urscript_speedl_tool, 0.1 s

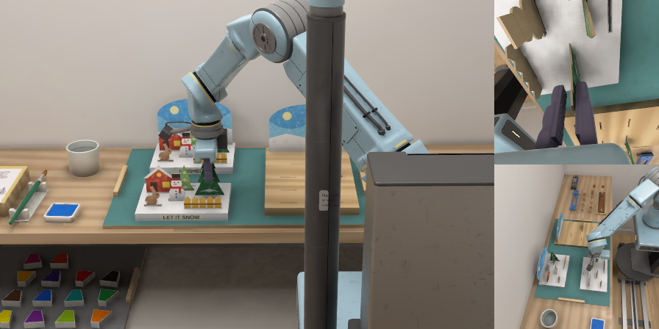R -99 762 1609, 1 100 0, 2 0 100, 12. Camera 846, -1 42 91, 100 2 0

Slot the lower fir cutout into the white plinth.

speedl(in_tool([0.000, 0.000, 0.000, 0.00, 0.00, 0.00]), a=5)
rq_move(196)
